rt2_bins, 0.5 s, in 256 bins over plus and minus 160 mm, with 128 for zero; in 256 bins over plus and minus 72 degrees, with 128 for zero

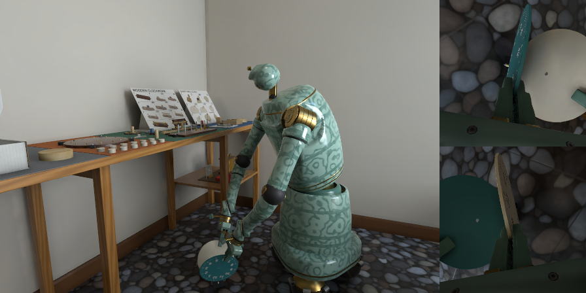R 498 -78 206, 30 36 -88, 8 -93 -35, 4. L 483 59 207, 37 -30 -88, 9 -93 35, 3. Base. Camera 644 1308 983, -11 -98 -17, -99 11 -2

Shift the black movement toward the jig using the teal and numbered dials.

0 128 127 146 128 128 128 255 128 128 145 128 128 128 255 128 128 128
